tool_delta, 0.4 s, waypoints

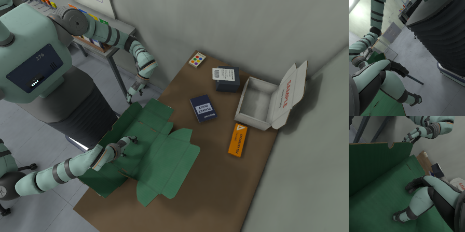R -200 780 206, 13 99 -5, 51 -2 86, 60, tips 10 2 104, 18 76 105, 3 74 105. L -193 767 466, -5 100 -6, 66 7 75, 60, tips 13 -3 104, 17 -75 106, 4 -75 105. Base. Camera 1574, 1 90 43, 100 -1 0

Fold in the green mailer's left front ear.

R500499509499500500498t502502500i500498500m500500500 L445505505500500490501t500501500i500500500m500500500 B500500500
